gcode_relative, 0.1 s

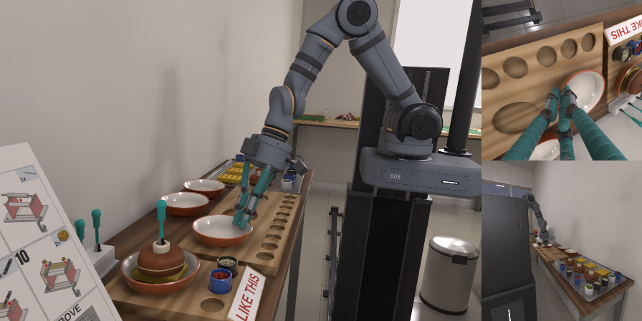R 406 -374 42, 35 -22 -91, 86 47 21, 10. Base. Camera 1154 -192 359, -94 -24 -22, -26 96 5

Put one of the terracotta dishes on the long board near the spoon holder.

G91 G1 X0.5 Y0.0 Z-0.4 A0.0 B0.0 C0.0 S0.0
